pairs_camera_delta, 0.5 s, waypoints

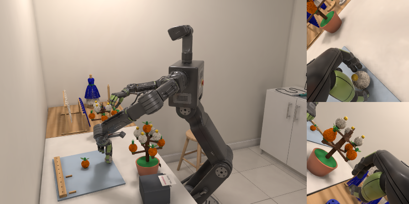R -285 35 1866, -42 88 -20, -41 -38 -83, 20, tips 15 29 124, 24 64 126, 7 65 125, -10 40 66, -22 39 60. L -237 296 1373, 2 96 30, 8 29 -95, 48, tips 15 -13 124, 24 -77 125, 6 -77 125, -10 -40 66, -21 -39 60. Base. Camera 721, -1 -96 -29

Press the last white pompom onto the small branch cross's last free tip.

R: position x=+0 y=+0 z=+0 rotation rx=-0.1 ry=+0.0 rz=+0.0 grip=-1 index index_x=+0 index_y=-1 index_z=+0 middle middle_x=+0 middle_y=+0 middle_z=+0 ring ring_x=+0 ring_y=+0 ring_z=+0 little little_x=+0 little_y=+0 little_z=+0 | L: position x=+1 y=+0 z=+0 grip=-27 thumb thumb_x=+0 thumb_y=-8 thumb_z=+0 index index_x=+0 index_y=+10 index_z=+0 middle middle_x=+0 middle_y=+10 middle_z=+0 ring ring_x=+0 ring_y=+0 ring_z=+0 little little_x=+0 little_y=+0 little_z=+0
